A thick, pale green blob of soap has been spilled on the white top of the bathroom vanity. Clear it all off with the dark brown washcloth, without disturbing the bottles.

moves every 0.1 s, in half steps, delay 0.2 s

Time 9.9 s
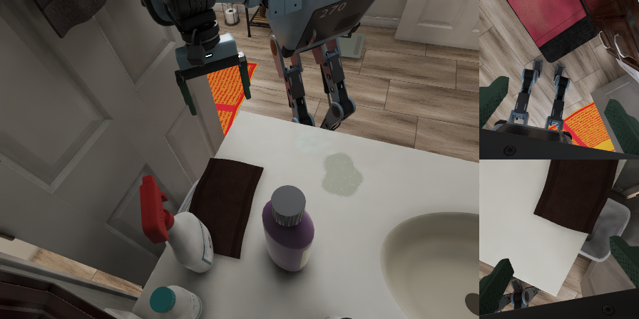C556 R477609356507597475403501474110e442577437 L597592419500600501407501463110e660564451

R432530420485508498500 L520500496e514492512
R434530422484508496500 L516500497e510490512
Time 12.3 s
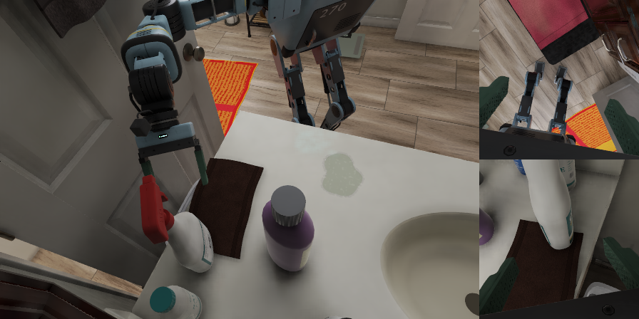C556 R455627319512571431402500482097e440597433 L603592417500600501407501463110e665560456

R508520451476500497500
R510518451480500498500
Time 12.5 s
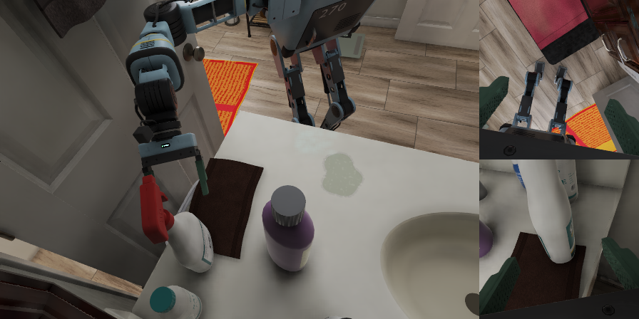C556 R455631313514559421402500483094e439600433 L603592417500600501407501463110e665560456

R511514448484500496500
R509512453491500499500 L500500500
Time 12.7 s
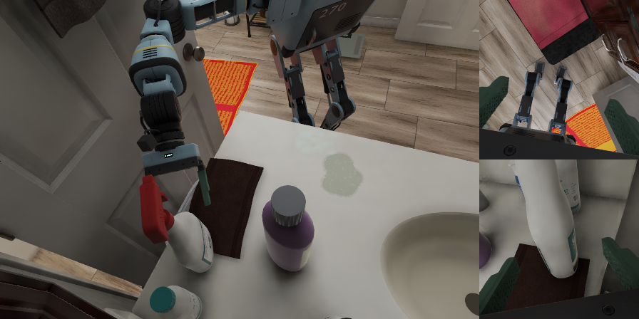C556 R456633308515553416402500483094e441595431 L603592417500600501407501463110e665560456

R509508460496500499500
R508504466
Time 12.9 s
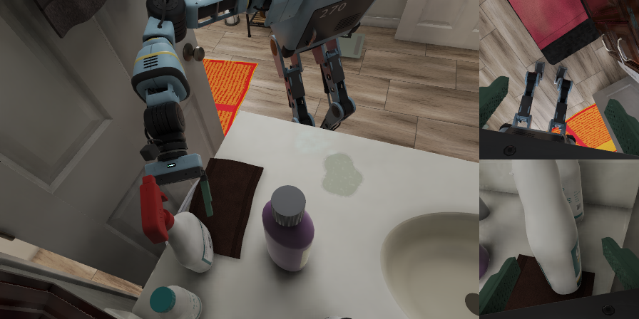C556 R457635302515548414401500483094e444592426 L603592417500600501407501463110e665560456

R508504472
R505502482
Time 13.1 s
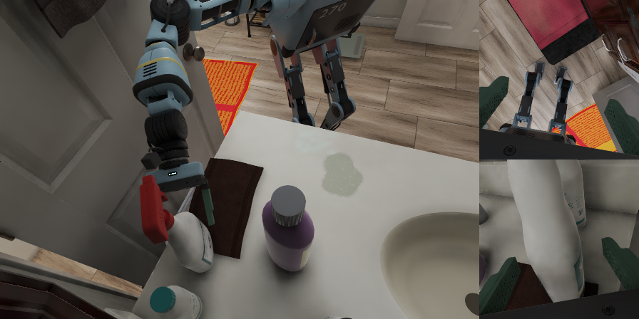C556 R458635298515547413401500483094e447591422 L603592417500600501407501463110e665560456

hold
hold
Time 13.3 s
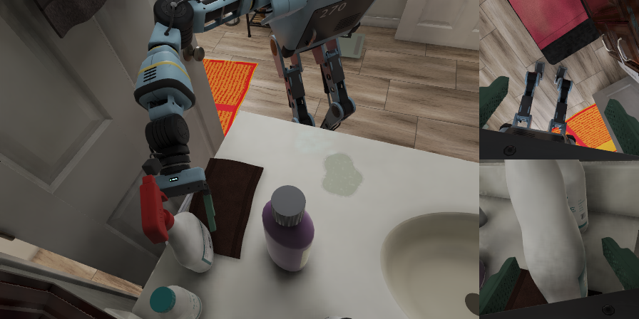C556 R458636295515547413401500483094e450592419 L603592417500600501407501463110e665560456

R501500502500500500460
R500502500500500500460
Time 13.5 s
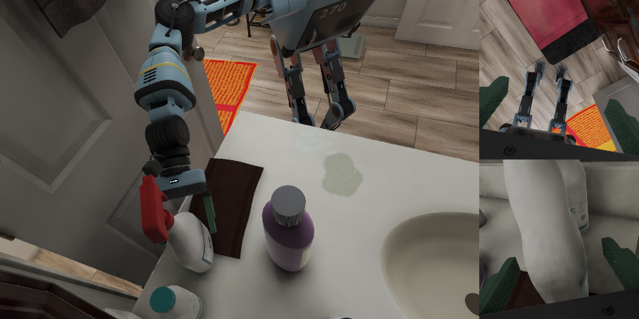C556 R458636295515547413401500483094e450592418 L603592417500600501407501463110e665560456

R500502500500500500460
R498500501500500500460
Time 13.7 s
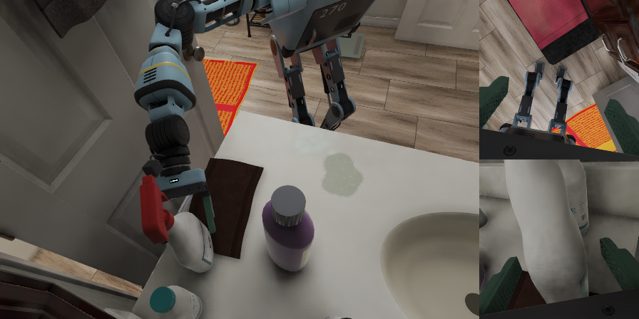C556 R458636295515547413401500483083e450592418 L603592417500600501407501463110e665560456

R500498500500500500460
R498498501500500500490
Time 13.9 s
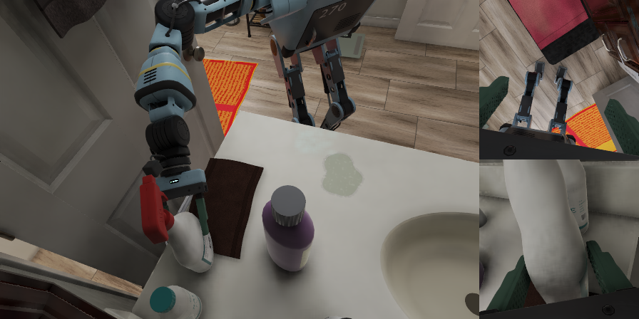C556 R458636295515547413401500483061e450592418 L603592417500600501407501463110e665560456

R498500501500500500490
R498500501500500500490
